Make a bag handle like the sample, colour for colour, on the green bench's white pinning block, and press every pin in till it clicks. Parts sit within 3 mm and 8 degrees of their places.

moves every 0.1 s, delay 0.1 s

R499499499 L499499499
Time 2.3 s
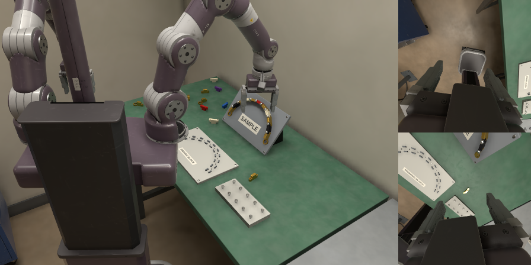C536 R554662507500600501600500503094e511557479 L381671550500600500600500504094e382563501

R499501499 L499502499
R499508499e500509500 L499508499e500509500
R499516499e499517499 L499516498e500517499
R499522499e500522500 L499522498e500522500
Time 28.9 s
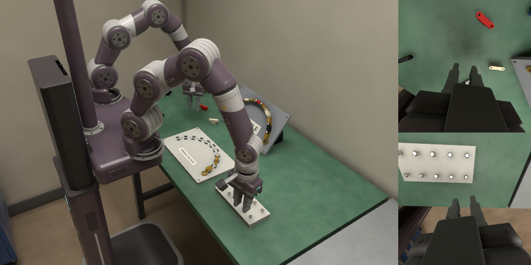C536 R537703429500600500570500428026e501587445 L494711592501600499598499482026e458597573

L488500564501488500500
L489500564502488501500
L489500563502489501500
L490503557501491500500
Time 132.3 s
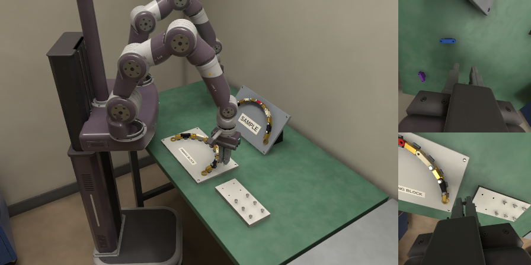C536 R525705494500600499588499453010e488589494 L517703612500600500424500435026e479588598

R490503559
R492507548
R495510533
R498512516
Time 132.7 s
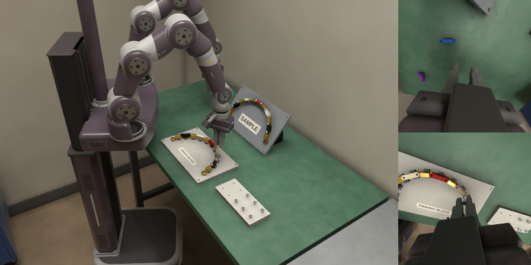C536 R521707516500600499588500453010e487590504 L517703612500600500424500435026e479588598

R498511505
hold
hold
hold
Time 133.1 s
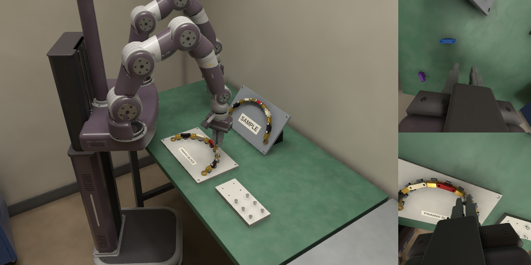C536 R521711520500600500588500453010e489593507 L517703612500600500424500435026e479588598

R499501500
R499503500
R499505499
R500505499
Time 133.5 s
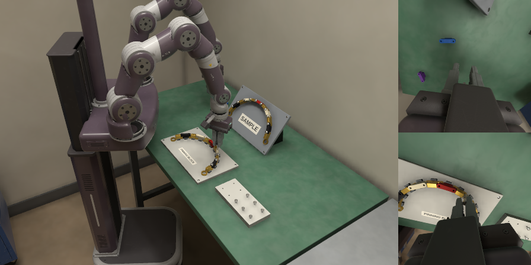C536 R521712520500600500588500453010e490594508 L517703612500600500424500435026e479588598

hold
R499500500
hold
hold
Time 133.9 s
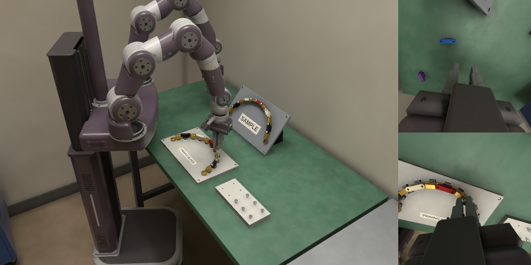C536 R521713520500600500588500453010e490594508 L517703612500600500424500435026e479588598

R499503499
R499506499
R499508499
R500509499
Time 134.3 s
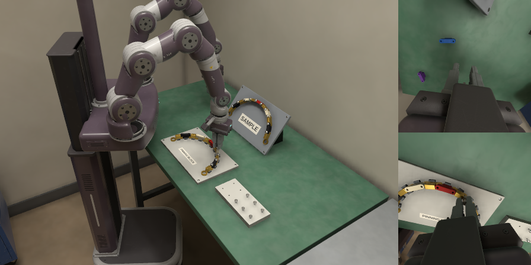C536 R521715520500600500588500453010e491596508 L517703612500600500424500435026e479588598

R500509499
R499510499
R499509500
hold
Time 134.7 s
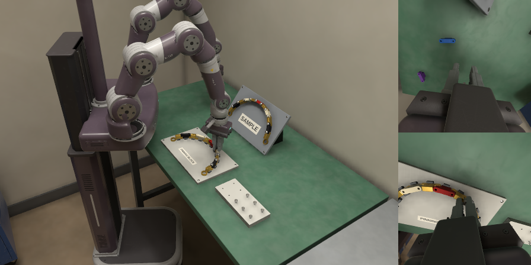C536 R521717520500600500588500453010e492597508 L517703612500600500424500435026e479588598

R499504499500500500500
R499501499
R499500499
hold
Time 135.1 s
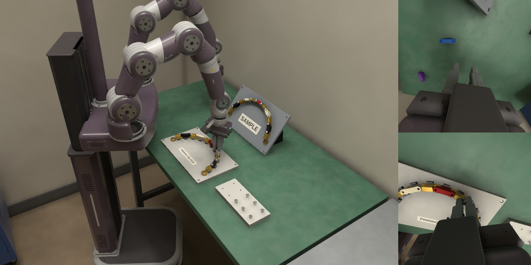C536 R521717520500600500588500453010e492597508 L517703612500600500424500435026e479588598

hold
R499500499500500500514
R499500500500500500512
hold
hold
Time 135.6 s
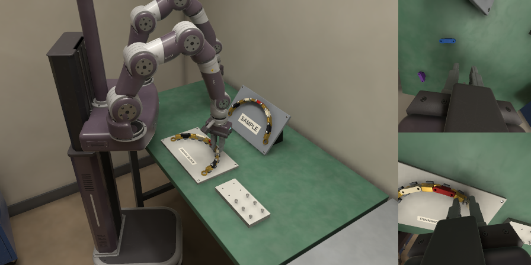C536 R521717520500600500588500453022e492597509 L517703612500600500424500435026e479588598

R500496499
R500490498
R502486490
R508486476
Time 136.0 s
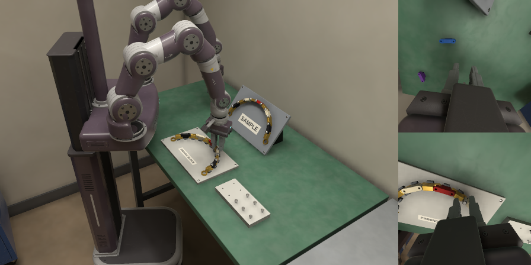C536 R521715520500600500588500453022e491596508 L517703612500600500424500435026e479588598

R514490461
R518495449
R520499444
R521500442
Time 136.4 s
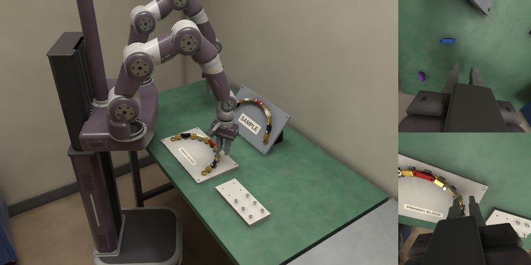C536 R527711505500600501588500453022e492593498 L517703612500600500424500435026e479588598

R521499442
R520499442
R520500443
R520502445
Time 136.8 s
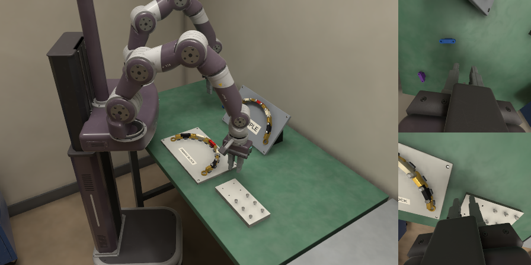C536 R537711480500600501588501453022e496597483 L517703612500600500424500435026e479588598

R517507453
R512514466
R507517479
R502515491
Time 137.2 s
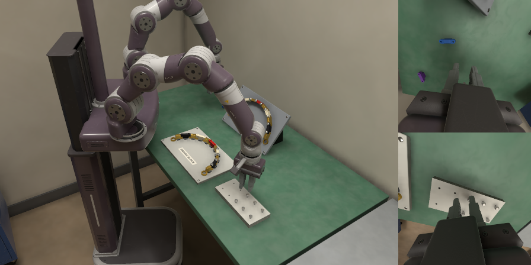C536 R545715459500600501588501453022e502606470 L517703611500600500424500435026e479588598

R500510498
hold
R499500501
hold
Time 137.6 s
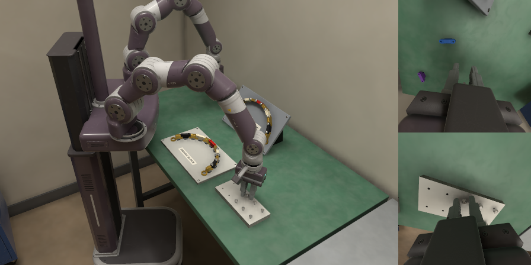C536 R546719458500600500588500453022e503608470 L517703611500600500424500435026e479588598

hold
hold
R499499500500500500478
hold
hold
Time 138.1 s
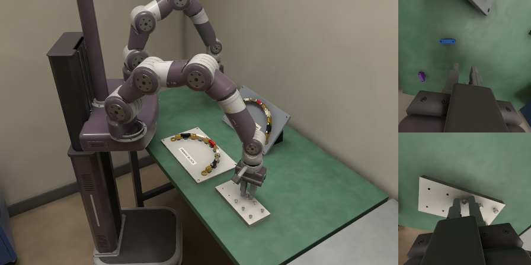C536 R545719458500600500588500453014e503608470 L517703611500600500424500435026e479588598

hold
R499497500
R499489500
R499480503
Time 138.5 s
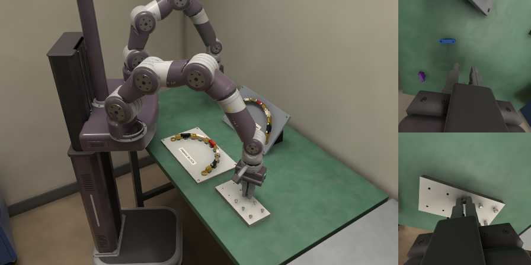C536 R545718458500600500588500453010e503608470 L517703611500600500424500435026e479588598

R494472515
R488469529
R482477545
R477489557
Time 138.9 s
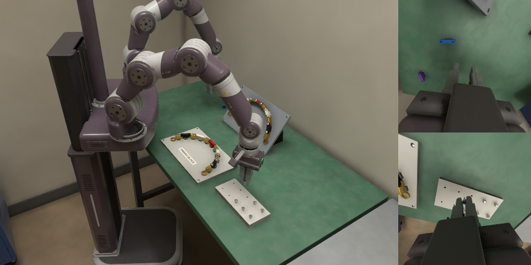C536 R541706469501600500588499453010e496596478 L517703611500600500424500435026e479588598

R476497562
R475500563
R475500563
R475499563
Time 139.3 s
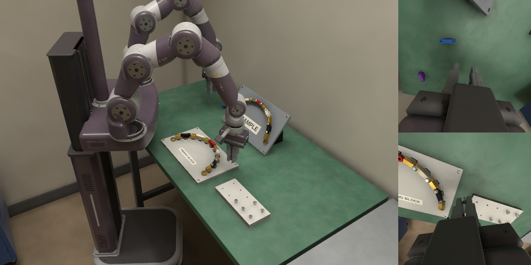C536 R532706493501600499588499453010e492592489 L517703612500600500424500435026e479588598

R475500562
R477501559
R481505550
R484509539
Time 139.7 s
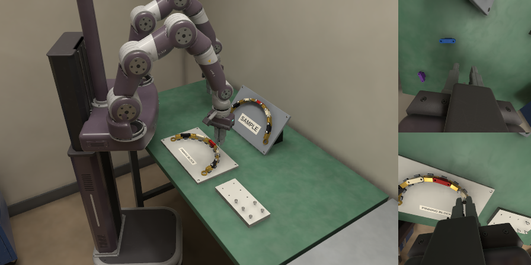C536 R521706521500600499588499453010e486590507 L517703612500600500424500435026e479588598

R491511522
R496511508
R498508501
hold
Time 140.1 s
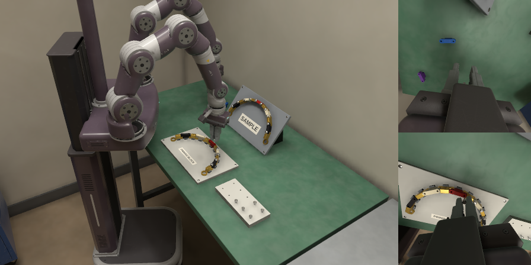C536 R518711527500600500588500453010e487593512 L517703612500600500424500435026e479588598

hold
hold
R499500500
R499502500
R499504499
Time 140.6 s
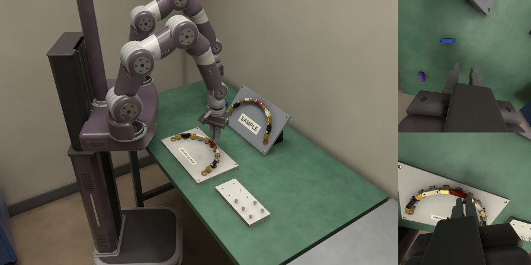C536 R518712528500600500588500453010e487594512 L517703612500600500424500435026e479588598

R499505499
hold
R499500500
hold
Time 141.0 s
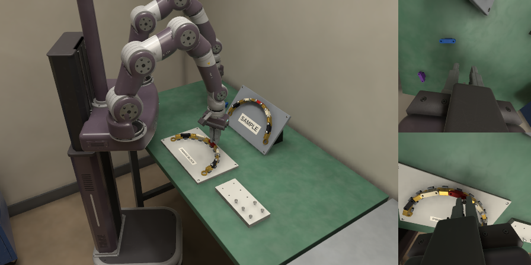C536 R518713528500600500588500453010e488595512 L517703612500600500424500435026e479588598

hold
hold
R499503499
R499506500
R499508500
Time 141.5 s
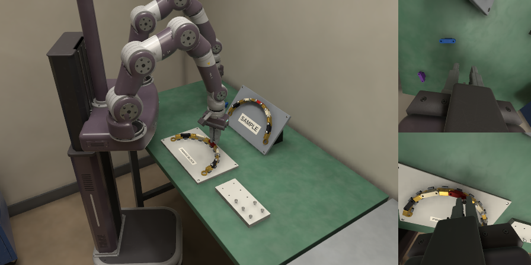C536 R518714528500600500588500453010e488595512 L517703612500600500424500435026e479588598

R499509500
R499509500
R499510500
R499509499
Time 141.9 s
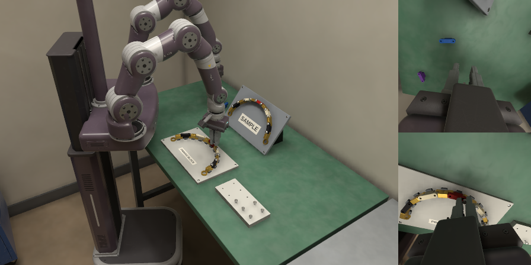C536 R518717528500600500588500453010e490597513 L517703612500600500424500435026e479588598

hold
R499503499
R499500499
hold
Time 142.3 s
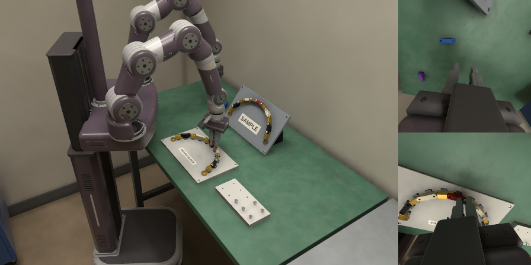C536 R518717528500600500588500453010e490597513 L517703612500600500424500435026e479588598

hold
hold
R498500500500500500514
R498500500500500500512
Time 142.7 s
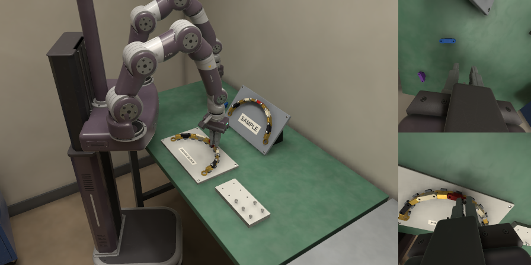C536 R518717528500600500588500453010e490597513 L517703612500600500424500435026e479588598

hold
R499499499
R499495498
R500488497
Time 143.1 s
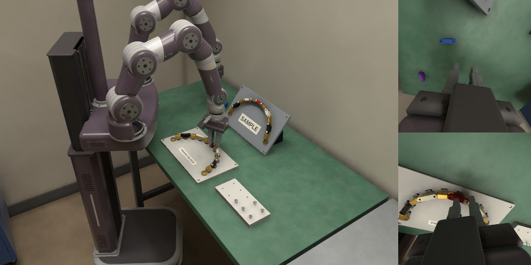C536 R518717528500600500588500453022e489597513 L517703612500600500424500435026e479588598

R502485486
R506487467
R509492450
R512497440
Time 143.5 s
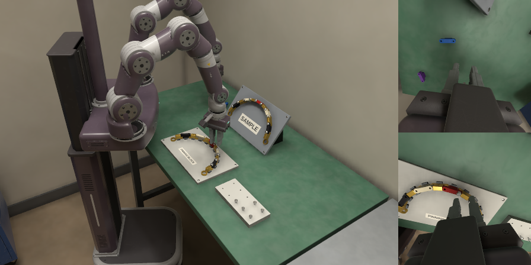C536 R520711518500600501588500453022e489593504 L517703612500600500424500435026e479588598

R513499435
R512499433
R512500433
R513500433
